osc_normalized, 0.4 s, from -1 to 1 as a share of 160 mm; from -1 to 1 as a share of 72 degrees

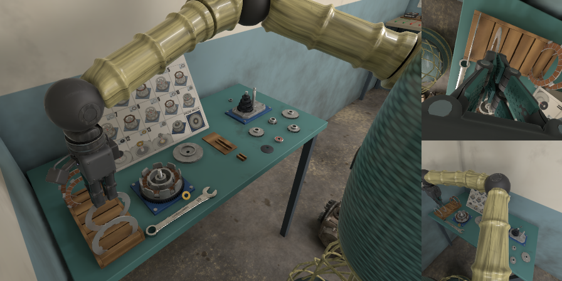R 603 379 161, 8 1 -100, 99 -12 8, 1. Base. Camera 179 522 597, 51 -62 -60, -78 -63 -1

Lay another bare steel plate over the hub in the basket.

[-0.076, -0.455, -0.015, 0.027, -0.371, 0.161, 1.00, 0.000, 0.000, 0.000]
